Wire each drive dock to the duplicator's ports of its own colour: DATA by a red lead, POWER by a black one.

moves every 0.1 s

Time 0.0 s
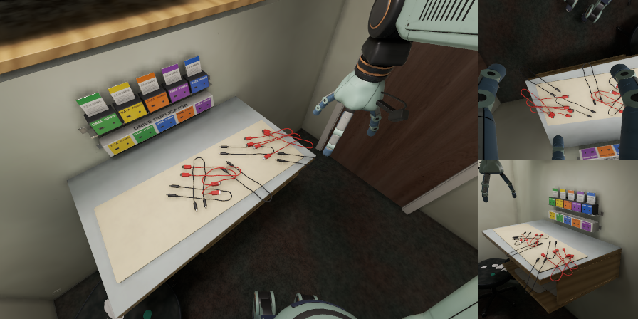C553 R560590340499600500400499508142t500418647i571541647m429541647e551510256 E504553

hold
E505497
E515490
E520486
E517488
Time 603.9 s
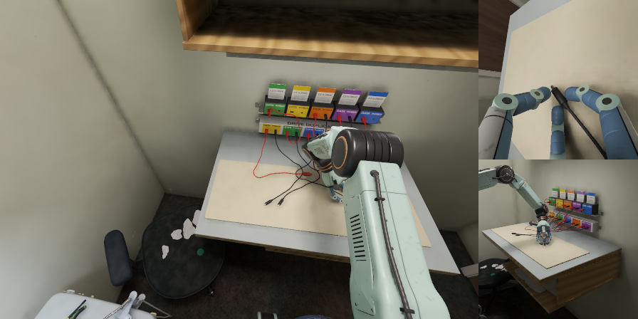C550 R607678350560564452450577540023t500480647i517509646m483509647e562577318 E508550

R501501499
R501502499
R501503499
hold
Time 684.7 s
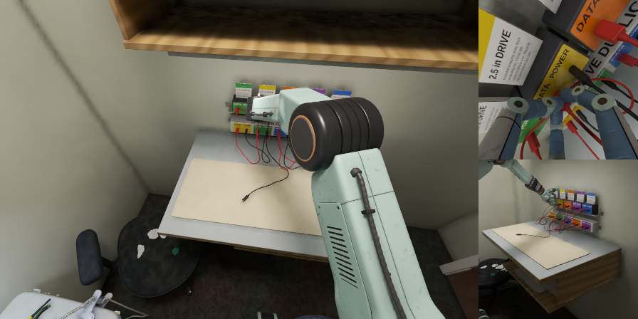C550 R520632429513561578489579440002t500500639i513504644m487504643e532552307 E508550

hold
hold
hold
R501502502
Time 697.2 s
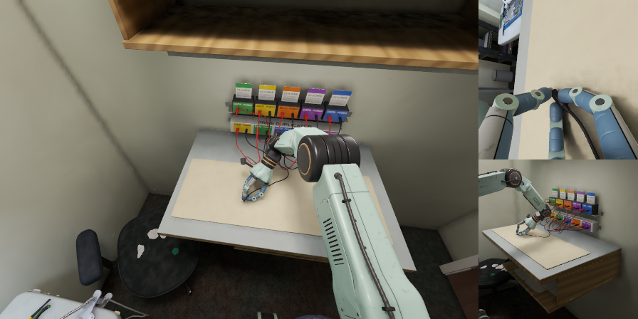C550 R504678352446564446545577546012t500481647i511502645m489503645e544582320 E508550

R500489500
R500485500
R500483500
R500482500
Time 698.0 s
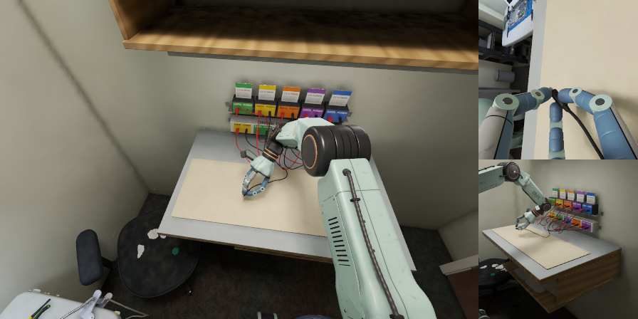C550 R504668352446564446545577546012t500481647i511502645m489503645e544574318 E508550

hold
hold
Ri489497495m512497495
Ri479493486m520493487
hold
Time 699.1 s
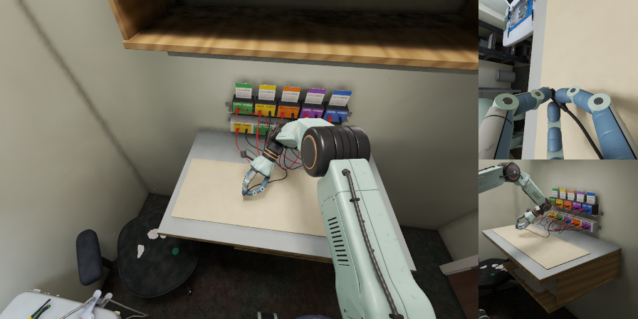C550 R504668352446564445545577545011t500481647i510499643m489499643e544574318 E508550

R499492506500507500500
R498484511500515499500
R498482512500519499500
R498484511500519500500
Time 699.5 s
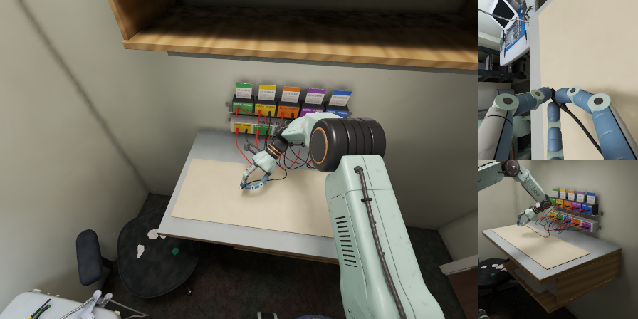C550 R503662356436565458555576534011t500481647i510499643m489499643e546568316 E508550

R498484511500519500500
R498484512500519499500
R498484513500520499500
R498485512500520499500
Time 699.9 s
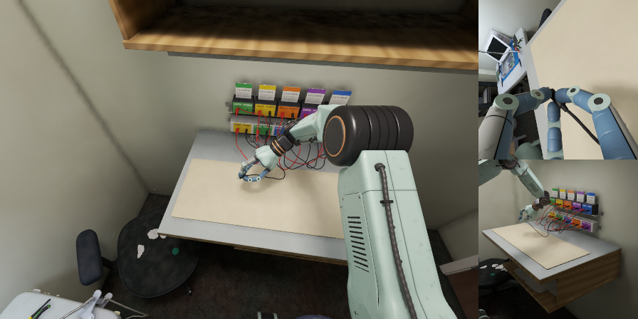C550 R502655362428565478563576517011t500481647i510499643m489499643e549558312 E508550

R497485512500520499500
R497486513500519500500
R498486513500519500500
R498486514500519499500
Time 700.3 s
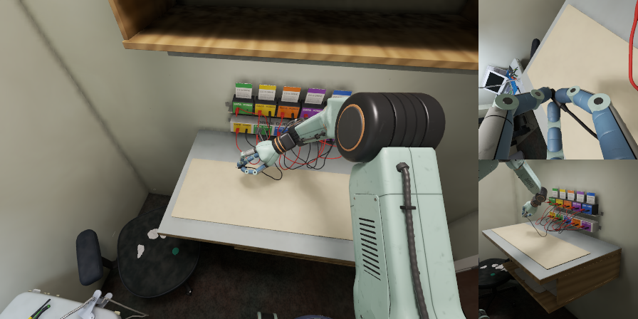C550 R501650368425566496566575500011t500481647i510499643m489499643e550549306 E508550

R498486514500519499500
R497487514500519499500
R498487514500520499500
R498487514500519500500
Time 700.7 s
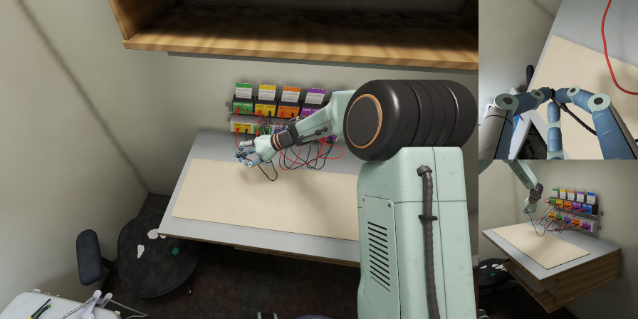C550 R501643375428567520563574478011t500481647i510499643m489499643e549542301 E508550

R498487514500519500500
R498487515500520499500
R498488516500520499500
R498489516500519499500
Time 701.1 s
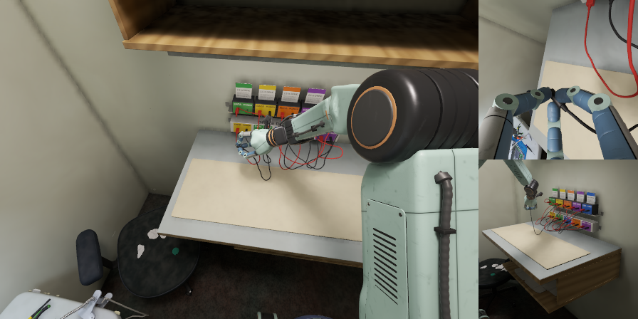C550 R500638383438567540555574460011t500481647i510499643m489499643e546536296 E508550

R498490516500519499500
R499490517500519499500
R500490517500520499500
R500492518500520499500
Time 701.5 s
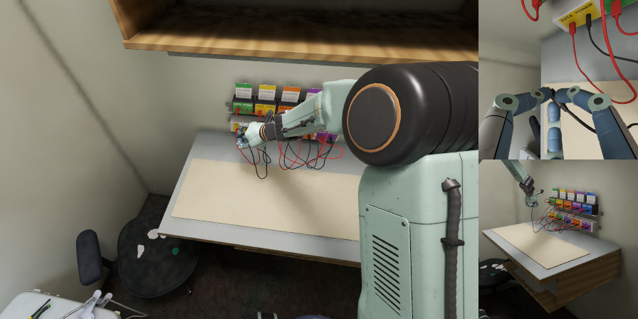C550 R500634390453568555542573445011t500481647i510499643m489499643e542533293 E508550

R500493518500519499500
R501494519500519499500
R501495519500519499500
R501496519500519499500
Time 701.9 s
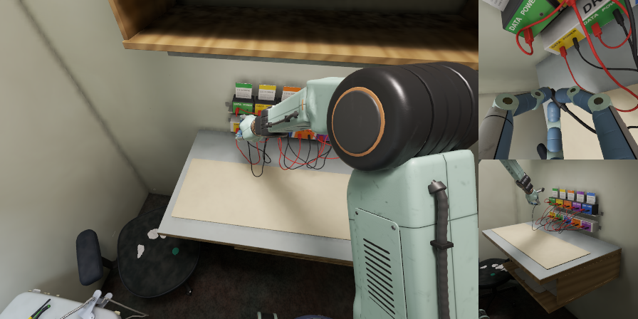C550 R501632399471569566525572436011t500481647i510499643m489499643e537533292 E508550

R501496521500520499500
R501497521500520499500
R501498521500519499500
R501499520500518499500
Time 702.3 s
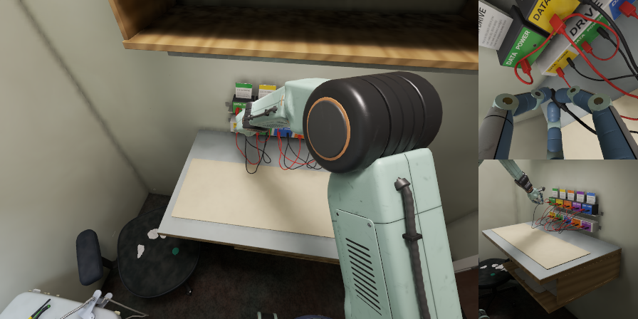C550 R503631407492570571507571430011t500481647i510499643m489499643e532537295 E508550

R501500519500518499500
R502501520500518499500
R502502523501515499500
R503503525501511499500
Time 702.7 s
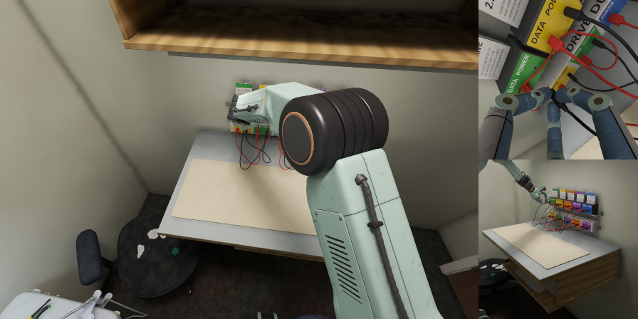C550 R504632415508570571492571430011t500481647i510499643m489499643e526545300 E508550

R503504525500507499500
R503504522
R502503514
hold
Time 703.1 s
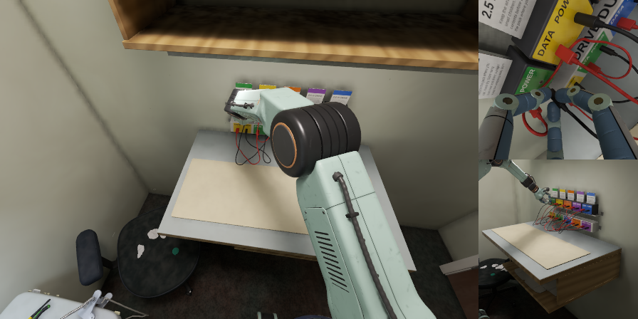C550 R505634424513570570489571431011t500481647i510499643m489499643e525554305 E508550

hold
hold
hold
hold
R501499504499500500500
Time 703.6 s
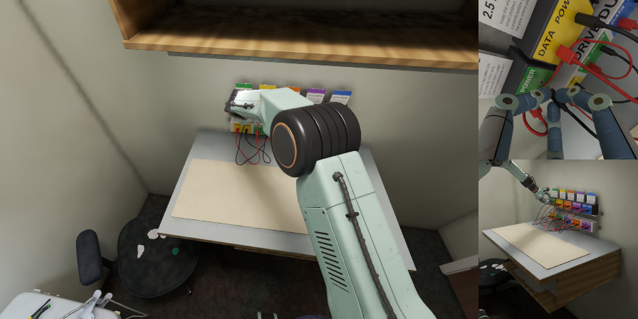C550 R505634424513570570489571431011t500481647i510499643m489499643e525554306 E508550

R501499507497500500500
R500500507497500500500
R500500506
R501500505
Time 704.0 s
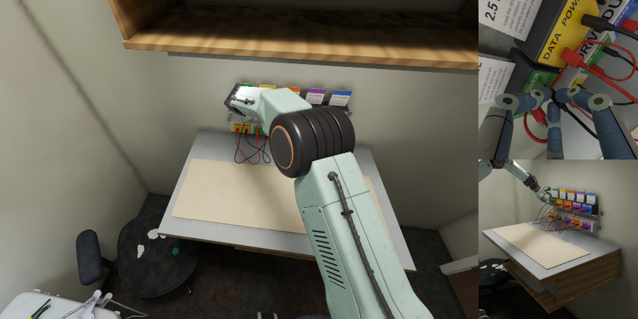C550 R505633427512572568489569429011t500481647i510499643m489499643e525557307 E508550

R501500504
R500500503
R500500503
R500500503
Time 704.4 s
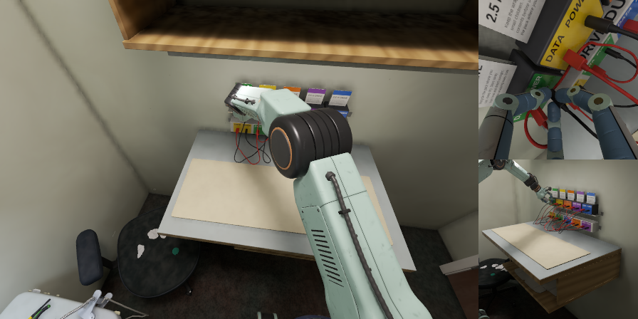C550 R506633428512572568489569429011t500481647i510499643m489499643e525559308 E508550

R501500504
R501500504
R501500504
R501501505
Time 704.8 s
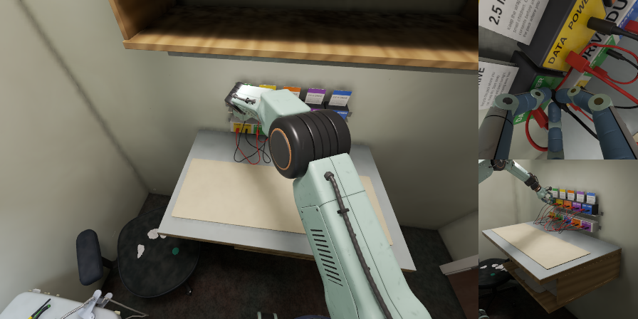C550 R506633429512572568489569429011t500481647i510499643m489500644e525560309 E508550

R501501506
hold
hold
hold
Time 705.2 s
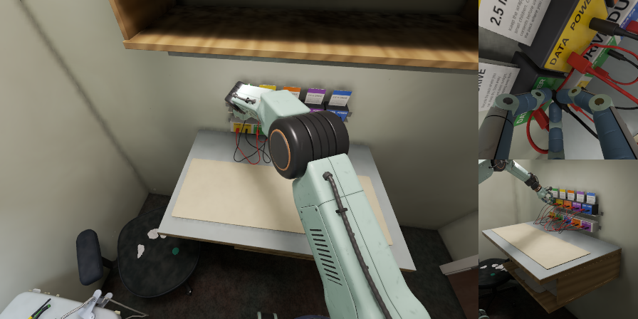C550 R506633430512572568489569429010t500482646i510501643m489502644e525560310 E508550

R502502504504501500500
R501502504506501499500
R501500505499500500500t500498501
R502499507491500501500
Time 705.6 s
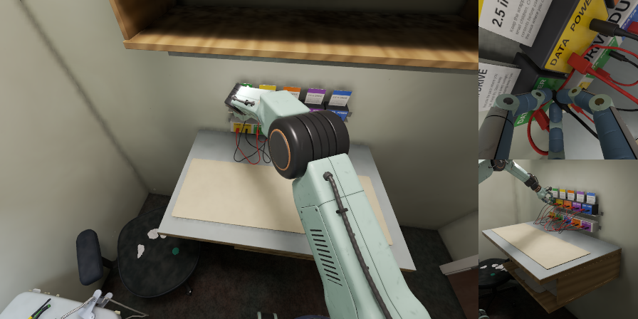C550 R506633430513572568488569429009t500483646i510501643m489502644e525560310 E508550

R502500506498500500500t500497501
R501503506508500499500t500495502
R502502506503500500500t500491503
R502500508493500502500t500489503
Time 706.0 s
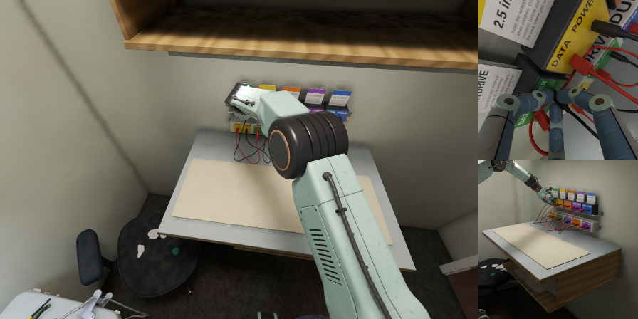C550 R506633431513570570489571430009t500484645i510501643m489502644e525561310 E508550

R502500509496500501500t500496502
R501502508503500500500t500493503
R501502507503500499500t500488505
R501502507500500500500t500484506
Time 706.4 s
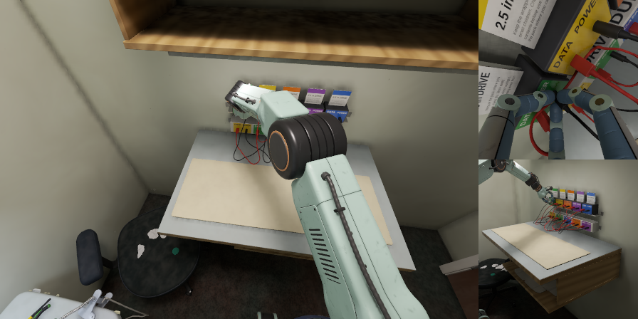C550 R506632431513572568488569429007t500486644i510501643m489503644e525562311 E508550

R501502507t500479507
Rt500475507
R501502507
hold
hold
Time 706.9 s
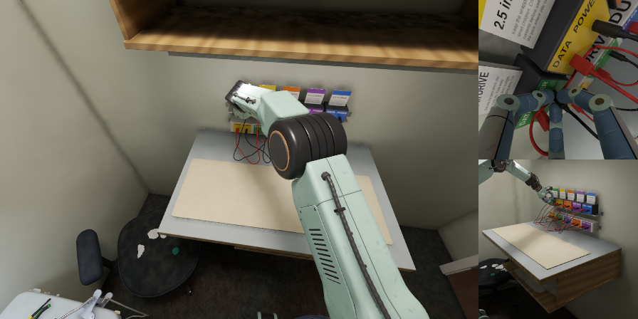C550 R506633431513572568488569429008t500485644i510501643m489502644e525562311 E508550

R501501504
R500500501
R500500500
R500499499
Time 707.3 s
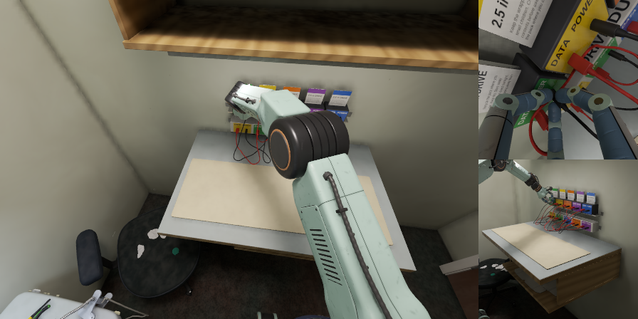C550 R506633430513572568488569429010t500483645i510499643m489500644e525560309 E508550

hold
hold
R501498503
R501498505
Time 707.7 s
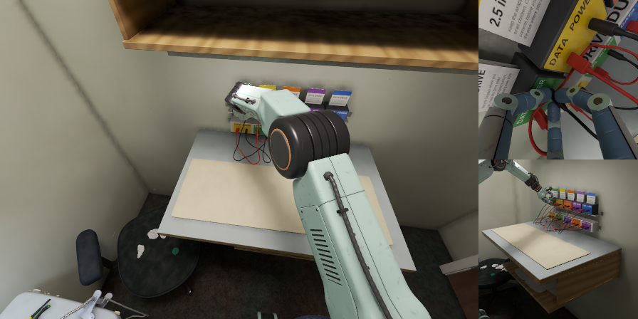C550 R506633429513572568488569429011t500481646i510498643m489499644e525560309 E508550

R501498505
hold
hold
Rt500499501i510506499m490506499
Rt500500501
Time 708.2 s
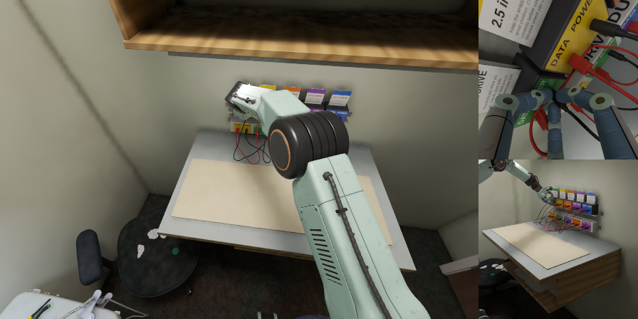C550 R506633430513572568488569429012t500484645i512500641m486502642e525561309 E508550

Ri510506498m490505498
Rt500495502i512506501m489505499
R500501502t500491503i506503502m495502501
Rt500487504i502501502m494503503
